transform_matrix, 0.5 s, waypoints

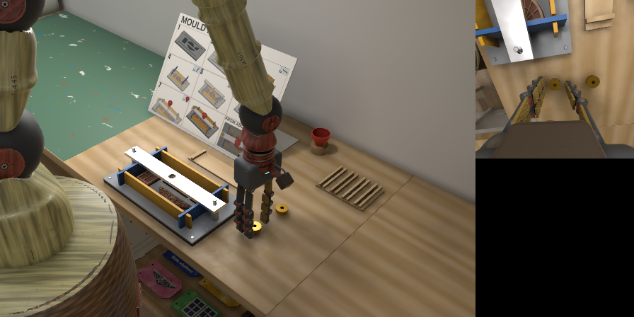R 446 180 32, -1 0 -100, 82 58 -1, 46. Base. Camera 319 -649 834, 8 79 -60, 100 -10 1
matrix: -0.579 0.816 -0.007 0.446 0.816 0.579 0.001 0.180 0.005 -0.005 -1.000 0.032; gripper: 0.046
base: 0.000 0.000 0.000

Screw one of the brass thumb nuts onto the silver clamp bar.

matrix: -0.579 0.816 -0.008 0.445 0.816 0.579 0.000 0.180 0.005 -0.006 -1.000 0.023; gripper: 0.019
